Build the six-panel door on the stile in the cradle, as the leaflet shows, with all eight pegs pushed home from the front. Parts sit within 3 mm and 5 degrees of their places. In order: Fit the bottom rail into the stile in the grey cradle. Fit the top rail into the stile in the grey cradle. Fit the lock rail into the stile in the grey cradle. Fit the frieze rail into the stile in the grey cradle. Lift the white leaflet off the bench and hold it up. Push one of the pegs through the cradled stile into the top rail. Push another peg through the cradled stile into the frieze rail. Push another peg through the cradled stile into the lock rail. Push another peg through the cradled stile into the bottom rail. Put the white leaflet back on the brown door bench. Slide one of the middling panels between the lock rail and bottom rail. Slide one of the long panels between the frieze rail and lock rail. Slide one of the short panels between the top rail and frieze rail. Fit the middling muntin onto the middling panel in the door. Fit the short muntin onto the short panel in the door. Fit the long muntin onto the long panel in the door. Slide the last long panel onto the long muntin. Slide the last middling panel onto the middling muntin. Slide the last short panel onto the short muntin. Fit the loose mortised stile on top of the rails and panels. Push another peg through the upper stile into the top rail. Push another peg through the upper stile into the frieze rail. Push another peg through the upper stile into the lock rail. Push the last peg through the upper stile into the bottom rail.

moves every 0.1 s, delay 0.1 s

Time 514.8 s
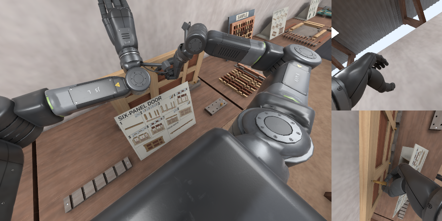C555 R490581363409541505540587529003t515535624i516560625m507545563r490543556l478541551e597550327 L463527357457499590493600497060t515491624i521416626m504416626r488416622l473413609e413550273 E465555

hold
hold
R499500499
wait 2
R496503499502503501500
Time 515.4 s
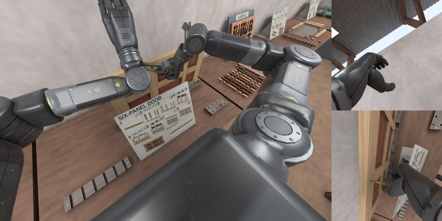C555 R490581363409541505540587529003t515535624i516560625m507545563r490543556l478541551e596550327 L463527357457499590493600498060t515491624i521416626m504416626r488416622l473413609e413550273 E465555

R493505500503505502500
R492504500502504502500
R495502501
R497501502
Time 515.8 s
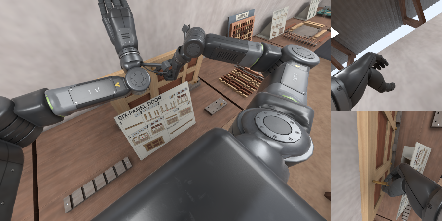C555 R489582363408538510540587529003t515535624i516560625m507545563r490543556l478541551e596550328 L463527357457499590493600498060t515491624i521416626m504416626r488416622l473413609e413550273 E465555

R497500502
R497500501
hold
hold
